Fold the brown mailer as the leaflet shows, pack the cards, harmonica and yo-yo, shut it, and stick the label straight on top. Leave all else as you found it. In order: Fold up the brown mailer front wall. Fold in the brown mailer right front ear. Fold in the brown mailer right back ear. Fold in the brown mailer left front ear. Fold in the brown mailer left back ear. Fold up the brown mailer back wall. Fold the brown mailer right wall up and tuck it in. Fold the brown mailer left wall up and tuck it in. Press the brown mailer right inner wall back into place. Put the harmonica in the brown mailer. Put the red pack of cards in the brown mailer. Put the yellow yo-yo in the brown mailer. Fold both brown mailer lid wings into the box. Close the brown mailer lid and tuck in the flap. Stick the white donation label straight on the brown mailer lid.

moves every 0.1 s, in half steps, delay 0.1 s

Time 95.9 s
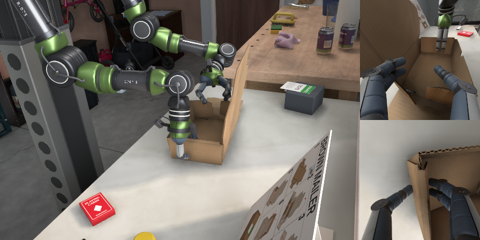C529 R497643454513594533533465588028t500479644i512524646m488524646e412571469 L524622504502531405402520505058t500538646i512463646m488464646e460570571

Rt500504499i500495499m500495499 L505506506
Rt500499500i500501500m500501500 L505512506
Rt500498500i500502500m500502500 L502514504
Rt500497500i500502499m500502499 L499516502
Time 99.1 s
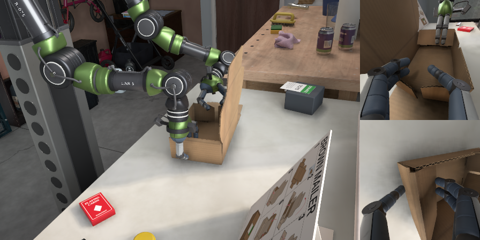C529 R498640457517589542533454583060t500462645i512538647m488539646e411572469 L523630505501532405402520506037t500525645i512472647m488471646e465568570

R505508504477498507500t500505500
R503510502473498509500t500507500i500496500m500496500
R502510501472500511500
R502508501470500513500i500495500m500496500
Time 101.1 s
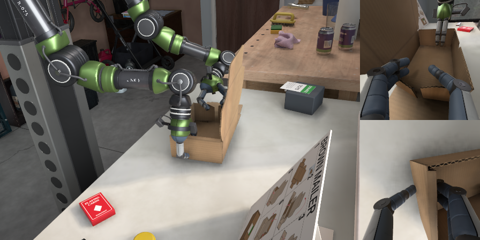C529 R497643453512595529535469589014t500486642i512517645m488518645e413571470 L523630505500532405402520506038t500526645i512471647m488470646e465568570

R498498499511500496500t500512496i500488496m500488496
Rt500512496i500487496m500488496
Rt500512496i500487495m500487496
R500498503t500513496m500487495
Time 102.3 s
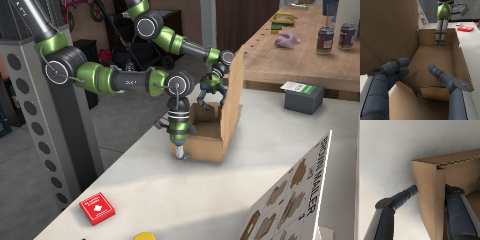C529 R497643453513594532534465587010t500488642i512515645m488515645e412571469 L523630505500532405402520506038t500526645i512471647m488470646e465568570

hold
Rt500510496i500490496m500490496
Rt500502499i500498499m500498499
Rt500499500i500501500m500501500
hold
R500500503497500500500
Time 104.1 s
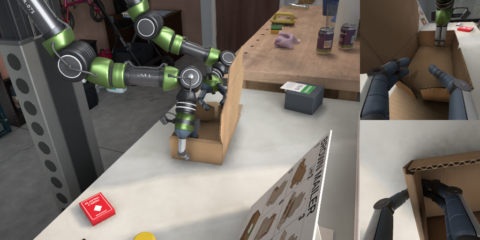C529 R497646453502600506536494593007t500487642i512510644m488511644e418569473 L523630505500532405402520506039t500526645i512471647m488470646e465568570

R499496502523500493500i500488495
R499496502524500491500
R500496503523500490500t500518492
R500498503523500490500
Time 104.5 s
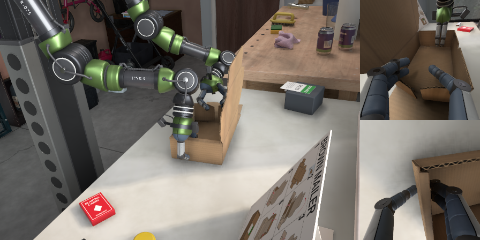C529 R497645453506598517536482592006t500488641i512511644m488511645e416570471 L523630505500532405402520506039t500526645i512471647m488470646e465568570

R500498503520500490500
R500496503518498493500i500486493m500486493
hold
R501498506t500515493
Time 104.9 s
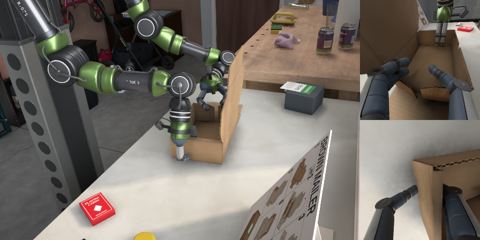C529 R497645453511595529534469589004t500490641i512511645m488512645e413571469 L523630505500532405402520506039t500526645i512471647m488470646e465568570

hold
hold
L492506501t500504500m500500501
R501500506501500498500 L492500501t500506501i500498500m500498501
L492492501t500508500i500496500m500497500
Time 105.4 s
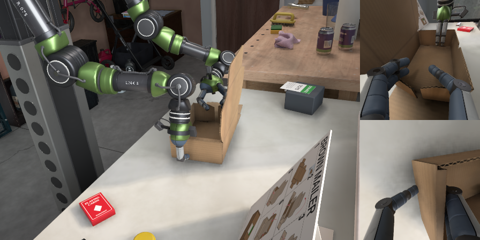C529 R497645453511595530534468588004t500490640i512511645m488512645e413571469 L523630505500532405402520506039t500527645i512471647m488470647e465568570

Rt500514495m500485493 L493482502t500507500i500495500m500496500
R499498504 L496472502t500506500
L496464499498502496500t500497500i500504500m500504500
Rt500512495i500484492m500484492 L495470484498508486500t500493499i500506499m500506499
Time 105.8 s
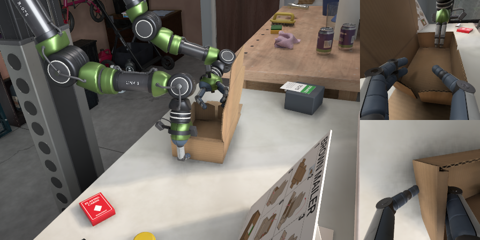C529 R497645454512595530534468588004t500491641i512512645m488512645e413571469 L522627506501531405402520506051t500535645i512467647m488467647e461570571

L494476468499514472500t500497500i500503500m500503500
L494484455499518462500t500494499i500505499m500505499
L494488452499520459500t500487497i500511498m500511498
L494490452498520456500t500497500i500503500m500503500
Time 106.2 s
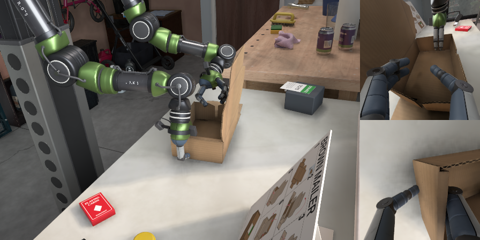C529 R497645453512595530534468588003t500491641i512512645m488512645e413571469 L522624500498531405407535513038t500528645i512473646m488473646e460570569

L494490452498520456500t500504501i500497501m500497501
Rm500483491 L494488452498522456500
L494488452500522457500
L494488452500520457500
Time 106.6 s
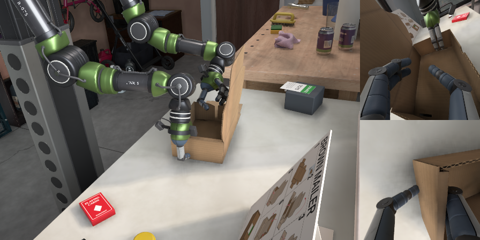C529 R497645453512595530534468588003t500491641i512512645m488512645e413571469 L521622493495531405420555522037t500528645i512473646m488473646e459570567

L494488452500520457500
L494488452498520456500
Rt500511496 L494488452498520456500
L494488452498520456500
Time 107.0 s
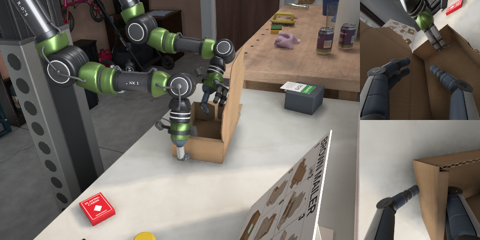C529 R497645453512595530534468588003t500491641i512512645m488512645e413571469 L520620485491533406440573531040t500529645i512472647m488472647e458570564

L494488452500520457500
L494488452500520457500
L494488452500520457500
L494488452500520457500
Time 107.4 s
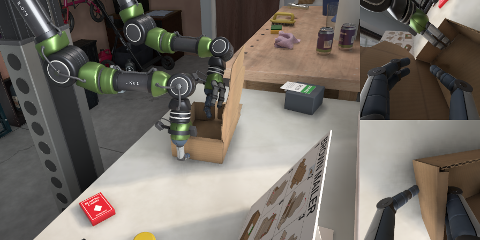C529 R497645453512595530534468588004t500491641i512512645m488512645e413571469 L519618475488535407468587537040t500529645i512472647m488472647e456570561

L494488452498520456500
Rt500510496i500483491m500482490 L494488452498520456500
L494488455499520459500
L494490468499514472500
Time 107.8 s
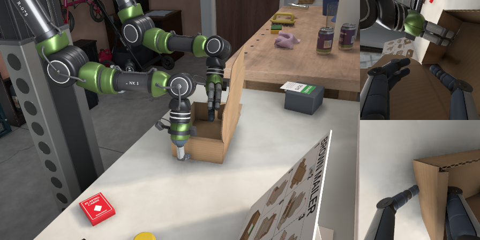C529 R497645453512595530534468588004t500491641i512511645m488512645e413571469 L519617468486537408492592539040t500529645i512472647m488472647e455570559

L496494485
hold
hold
hold
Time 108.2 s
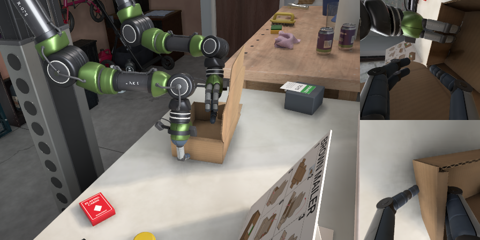C529 R497645453512595530534468588004t500491641i512511645m488512645e413571469 L518616464485539409506592538040t500529645i512472647m488472647e455570558

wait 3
L498500503
hold
hold
L499498502
hold
Rt500509497 L496498495
L487502465
L473504429501502498500
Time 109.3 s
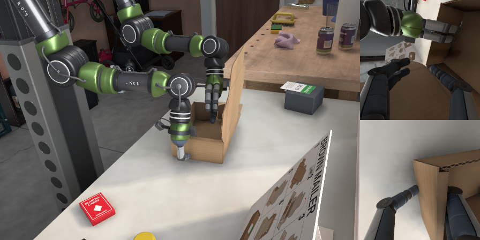C529 R497645453512595530534468588004t500491641i512511645m488512645e413571469 L518616464485539409506592538040t500529645i512472647m488472647e455570557

L465508403
L463510399
L472524428
L484538465
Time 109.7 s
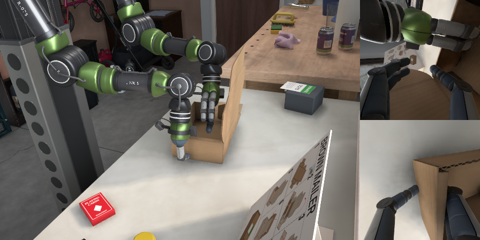C529 R497645453512595530534468588004t500491641i512511645m488512645e413571469 L513618448485539409507592539040t500529645i512472647m488472647e457567549

R499504502 L493546492
R498508503 L499548504t500502501
R499512502t500513496i500480490m500480489 L500548507t500509502
R499514502 L502546507t500516504
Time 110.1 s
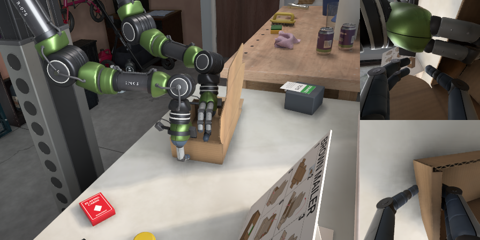C529 R497646453512595530534468588004t500490642i512511645m488511645e413571469 L511623445485539409507592539027t500516642i512472647m488472647e458566548

R499516502 L502540507t500524506
R499518502 L502536507t500531508
Lt500537509
Rt500518490i500484493m500484493 L498522509t500542508
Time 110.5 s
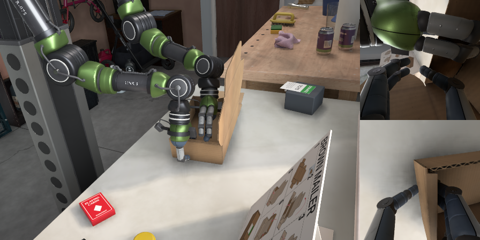C529 R497646453512595530534468588003t500490642i512510644m488511644e414570469 L512626445485539409508592538019t500508639i512472647m488472647e459565546

R499510504 L498494509t500546508
R499504504 L500466513t500550506
R499502504 L503454522t500550504
L506454532
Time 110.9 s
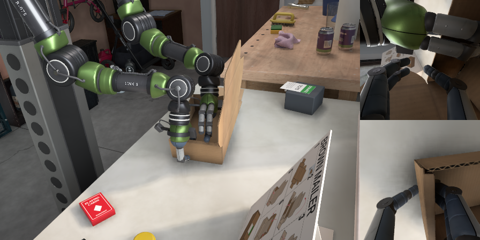C529 R497646453512595530534468588003t500491641i512511645m488511645e414571469 L512621446485539409507592538036t500525645i512472647m488472647e458567548

L504472528
Rt500515493i500482491m500482491 Lt500521498
L498496509t500497500
Lt500476500
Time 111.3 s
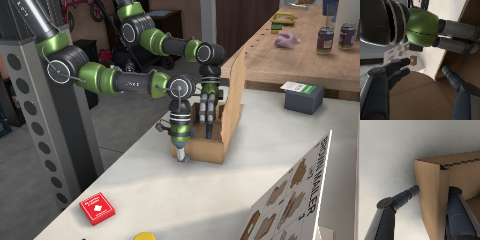C529 R497646453512595530534468588003t500492641i512511645m488512645e413571469 L513617450485540409507592539070t500559646i512472647m488472647e456568551

Lt500473500
Lt500481499
hold
R499500502t500510496i500488495m500488495 L503498512
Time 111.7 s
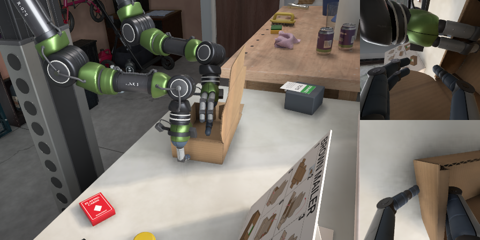C529 R497646453512595530534468588003t500492641i512511645m488512645e413571469 L513617450485539409507592539042t500531646i512472647m488472647e456568551

R499498502t500502499i500497499m500497499 L515498549
R499496502t500499500i500501500m500501500 L529496585
R499492502t500498500i500502500m500502500 L537496611
R499488502t500497500i500503500m500503500 L539494617
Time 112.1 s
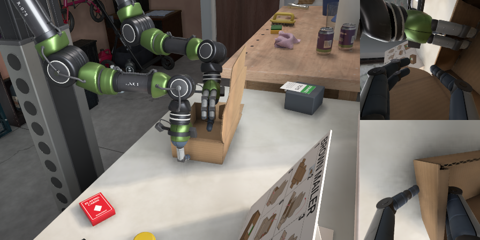C529 R497646453512595530534468588006t500490641i512513646m488514646e413571469 L516616459485540409507592539040t500529646i512472647m488472647e455570556

R497480500t500494501i500506500m500506500 L539496620
R497464500t500483503i500514500m500513500 L538496619
R497436500t500480504i500515500m500514500 L539496617
R497412500t500481503i500513500m500512500 L535498619502498501500
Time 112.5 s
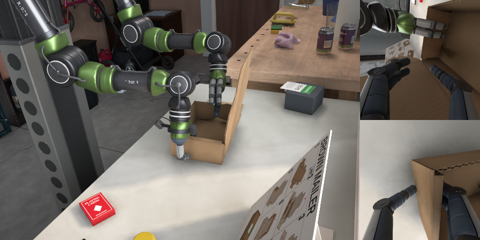C529 R497642453512595530534468588028t500478643i512524646m488524646e412571469 L524616479485539409507592539040t500529646i512472647m488472647e454571564

R497394500t500490502i500505500m500508500 L531508624508486503500
R505396514502502501500t500500501i500499500m500502500 L525520629516474505500
R524428551504504501500t500505500i500496500m500497500 L520530633521464506500
R542472590508506499500t500506499m500495500 L518534632522462504500
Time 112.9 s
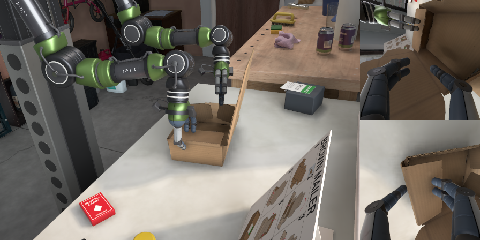C529 R498625454512595530535467588049t500466646i512531646m488533646e413571470 L529618501492544411501590544040t500529646i512472647m488472647e450573570

R549518610514510495500t500505499 L516540631518462503500
R552552610522512491500t500504499 L518544629516464502500
R550582596528514486500 L518548629517466501500
R546604575532514484500t500500501 L519548627517466500500
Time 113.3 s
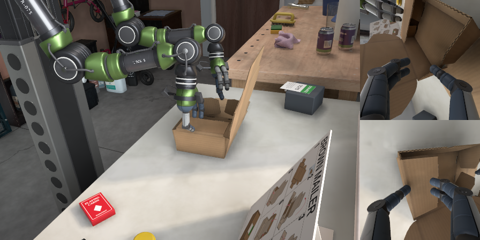C529 R506627472517591537538460583039t500472645i512528646m488528646e418569473 L533625523511553416489585552039t500528645i512472647m488472647e443575574

R529594545522510487500 L517548626518464499500
R511602526t500503500i500498501m500498501 L519550617518466499500
R503500500498500503500t500508499i500491501m500492501 L501490466496510502500 B500500500
R503490502491498508500
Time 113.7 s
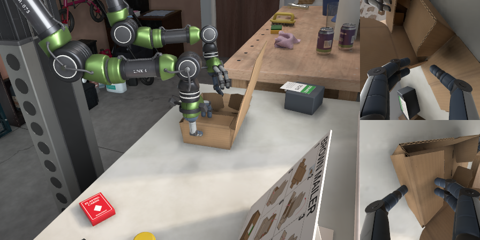C529 R511634476528582549537443574057t500468645i512542645m488542645e418569471 L534632543526561425479579557040t500529646i512472647m488472647e440575576

hold
Rt500509498i500489499
hold
R490498500
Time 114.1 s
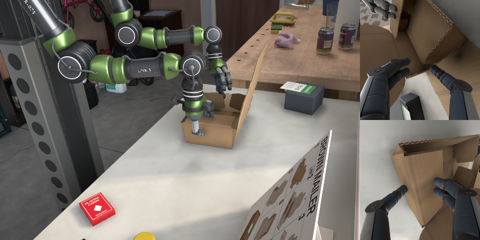C529 R512632477524585547538447576052t500467646i512535647m488535647e419569472 L536629533517557420483582555040t500529646i512472647m488472647e442575575

Rt500509499
hold
L501502498
Rt500505499
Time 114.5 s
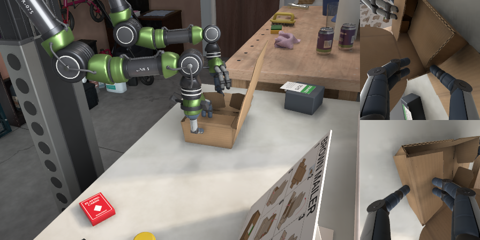C529 R511631477524585546538448576045t500471645i512533646m488533647e419569472 L534628533517557420484582555040t500529646i512472647m488472647e442575575

L499496502
L500478507
L503458512499498502500t500504500i500496500m500496500
L507456510493494512500t500509500i500491500m500491500
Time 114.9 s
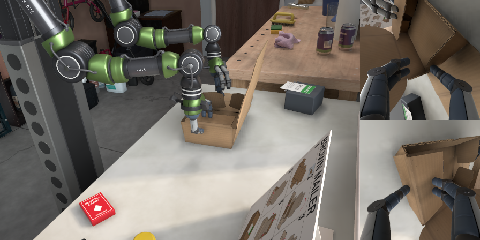C529 R511631477524585546538448576044t500471645i512532646m488533647e418569472 L535628533517557420484582555040t500529646i512472647m488472647e442575575

L512464501486488525500
L514474495483484535500
L512478491481484538500
L510480490483482540500
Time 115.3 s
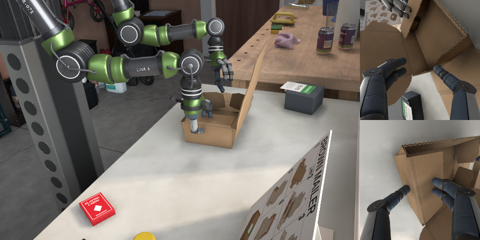C529 R511631477524585546538448576044t500471645i512532646m488533647e419569472 L536621534515554417471583549056t500537646i512464647m488464647e446574575

L507484488480482540500
Rt500504499 L504490485481482541500
L500494483480482540500
L499498482483482540500
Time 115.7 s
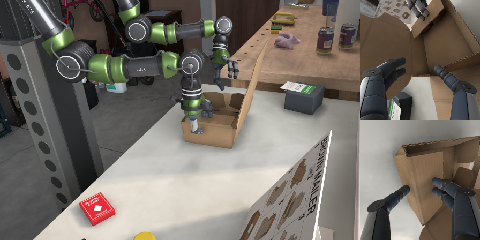C529 R511631477524585546538448576044t500471645i512532646m488533647e418569472 L538618532513548413448578535057t500538645i512463647m488463647e454572576

L496502482483482540500
L496504482483482540500
L494508481483482540500
L494510481481482538500
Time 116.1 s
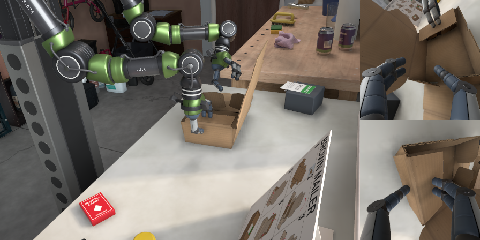C529 R511631477524585546538448576044t500471645i512532646m488533647e418569472 L538619528512540409425564519057t500538645i512463647m488463647e460570576

L493510482481482538500
L492512484480482540500
L492512484481482541500
L493514482481482541500
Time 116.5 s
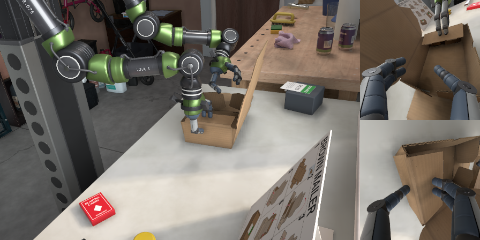C529 R511631477524585546538448576044t500471645i512532646m488533647e418569472 L537620525513533406411545503057t500538645i512463647m488463647e463569576

L494516485484484538500
L494524488488488526500
L496528495
L497532498
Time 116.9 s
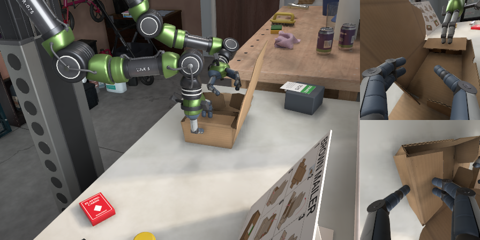C529 R511631477524585546538448576044t500471645i512532646m488533647e418569472 L536623522515527405404527493057t500538645i512463647m488463647e466568576

L497530500
L500526500
L498522499
L498518499
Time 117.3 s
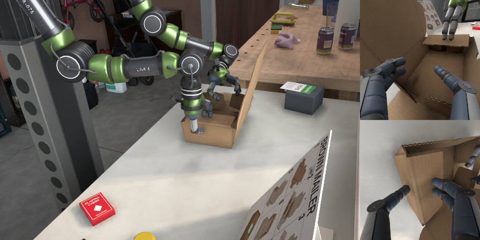C529 R511631477524585546538448576044t500471645i512532646m488533647e418569472 L536629522516526405404526491057t500538645i512463647m488463647e470566577

L497514500
L494512501t500495500i500504500m500504500
L490510500t500488498i500509499m500510499
L488510499t500480495i500516497m500518497
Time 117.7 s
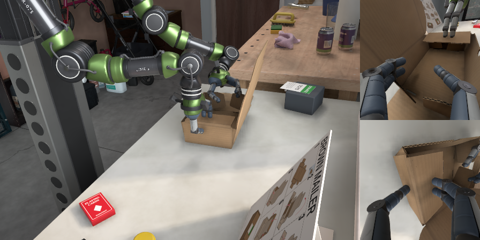C529 R511631477525585546538448576044t500471645i512532646m488533647e419569472 L537630522516527405404526491057t500537646i512464647m488462646e471565577

L487510498t500474491i500521495m500525495
Ri500496500 L487508498t500481494i500517496m500521496
Ri500498500 L486506499t500496500i500505500m500509499
Lt500509504i500495502m500499501
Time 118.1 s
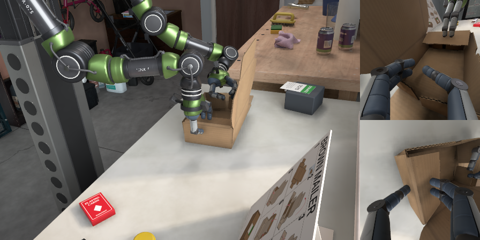C529 R511632476524586546538448576038t500472644i512527646m488528646e419569472 L536631522516528405404526492008t500509638i512486642m488482643e469566576

Lt500513505i500491503m500493502
Lt500512504i500492502m500492502
Lt500509503i500493502m500493502
Lt500507502i500495501
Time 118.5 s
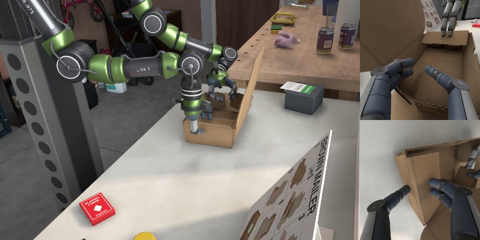C529 R511632476524586546539448577038t500472644i512527646m488528646e419569472 L535631522515528405404525492025t500520643i512478645m488478645e469566576

Rt500503500 Lt500505501i500496501m500496501
Rt500502500 Lt500504500
Ri500501500 Lt500503500i500498500m500498500
Rt500502500 L496502499
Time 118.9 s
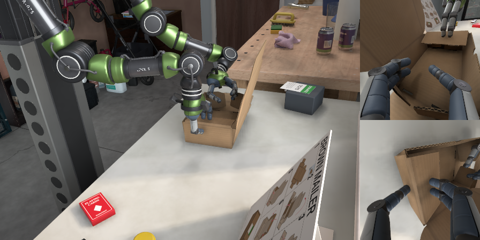C529 R511632476524586546538448577038t500472645i512527646m488528646e419569472 L535631522515528405404525492037t500527645i512473646m488473646e469566576

Rt500501500m500501500 Lt500498500i500503500m500503500
L497502498t500493499i500506499m500505499
Rt500502500m500500499 L497502498t500485495i500512497m500512497
Rt500503500i500499500m500499500 L498502496t500476491i500519494m500519494
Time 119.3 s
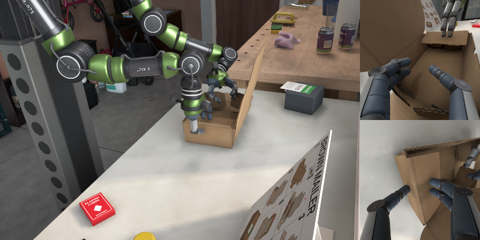C529 R511632477524586546538448577039t500471645i512528646m488528646e419569472 L535631522515528405404525492031t500524644i512476646m488476646e469566576

Rt500504500m500498500 L498502496t500478491i500519494m500519494
Rt500504499 L498502496t500484494i500515496m500514496
L500502497t500494499i500507499m500507499
Rt500502500m500499500 Lt500520509i500487506m500487506
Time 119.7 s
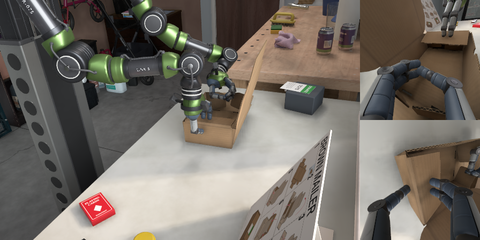C529 R511632477524586546538448577038t500472645i512527646m488528646e419569472 L535632521516527405404525491000t500502636i512494641m488494641e470566576

Lt500525511
Rt500501500i500500501m500501500 Lt500526509
Ri500501500 Lt500517505
Rt500501500
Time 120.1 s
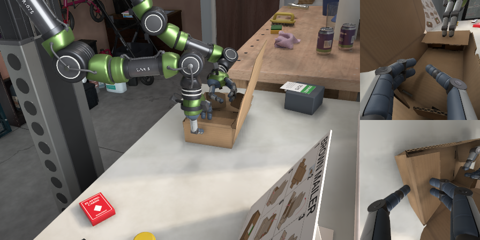C529 R511632477524586546538448577039t500472645i512527646m488528646e419569472 L535632521516528405404525492024t500524647i512483646m488483646e470566576

R497498500 L497498500500500500500t500503500
Lt500499499
Lt500496498
Lt500494498
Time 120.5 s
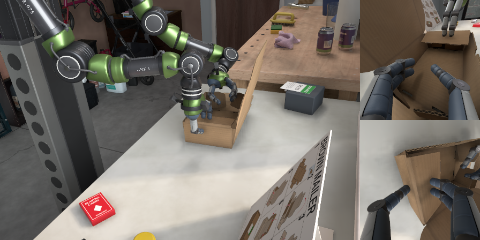C529 R511631477524586546538448577040t500471645i512528646m488529646e418569472 L535632521515528405403525492032t500530648i512481646m488481646e470566576

R498500499 Lt500493498
Rt500503499i500498500m500498500 Lt500494499
Rt500504499 Lt500495499
Rt500505499i500497500m500496500 Lt500496499
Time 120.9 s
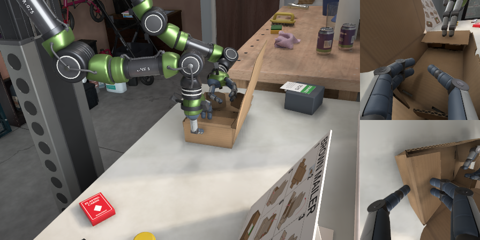C529 R511632477524586546538448577039t500472645i512528646m488528646e418569472 L535631521515528405404525492025t500523646i512481646m488481646e470566576

Lt500496499
Lt500497500
Rt500503500i500499500m500499500
Rt500502500
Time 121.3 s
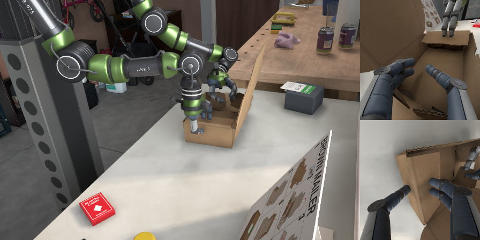C529 R511632476524586546538448577038t500472645i512527646m488527647e418569472 L535631521515528405404525492021t500519645i512481646m488481646e470566576

Rt500501500i500501500
R496502502t500501500i500501500m500500499 L498500499t500501500
R495506504504500498500t500501500i500499500m500499500 L498502499
R492508504508498496500t500499500i500501500m500501500 L498504499
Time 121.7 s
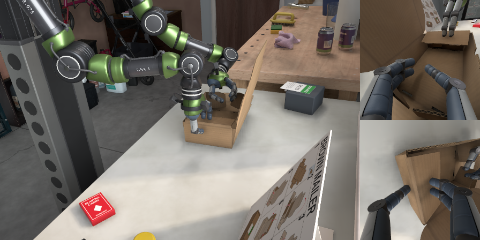C529 R511632476524586546538448577039t500472645i512528646m488528646e418569472 L535632521515528405404525492021t500519645i512481646m488481646e470566576

R490512503511498496500t500497500i500502500m500503500 L497504500t500501500
R489514504511498496500t500496500i500504500m500504500 L497506500t500501500
R489514504510498497500t500493500i500507500m500508500 L497506500
R489514504510498497500t500485500i500515500m500515500 L497508500t500501500
